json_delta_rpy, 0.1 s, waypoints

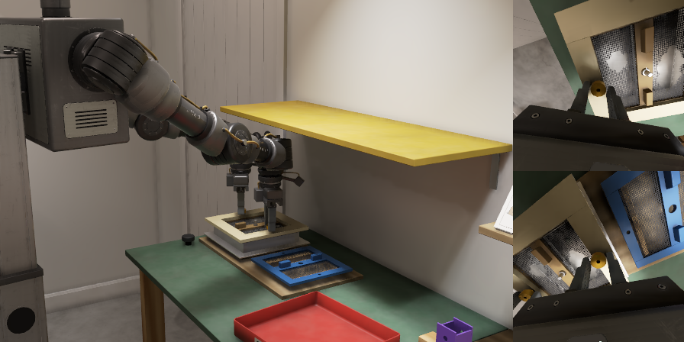R 616 -56 856, 0 0 -100, -39 -92 0, 30. L 636 119 859, 0 0 -100, -58 -82 0, 31. Base. Camera -462 -1445 1456, 58 78 -24, 80 -60 0

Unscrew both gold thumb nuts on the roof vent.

{"right": {"position": {"x": 1.0, "y": 0.5, "z": -0.5}, "rotation": {"roll": -0.1, "pitch": 0.0, "yaw": -0.4}, "grip": 0.39}, "left": {"position": {"x": 0.4, "y": -0.1, "z": -0.6}, "rotation": {"roll": -0.1, "pitch": 0.1, "yaw": 0.5}, "grip": 0.01}, "base": {"forward": 0.9, "left": 0.0, "turn_left": 0.0}}
